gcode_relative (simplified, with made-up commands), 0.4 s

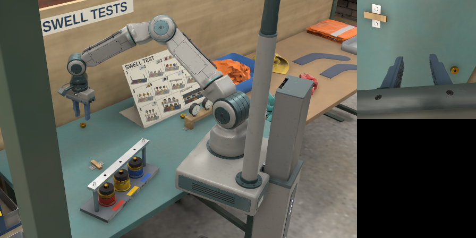R 647 119 1012, 0 0 -100, 100 -3 0, 42. Base. Camera -413 1325 1967, 39 -76 -53, -88 -47 2

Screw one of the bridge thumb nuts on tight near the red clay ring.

G91 G1 X10.8 Y-12.2 Z-5.7 A0.0 B0.0 C-5.5 S41.8
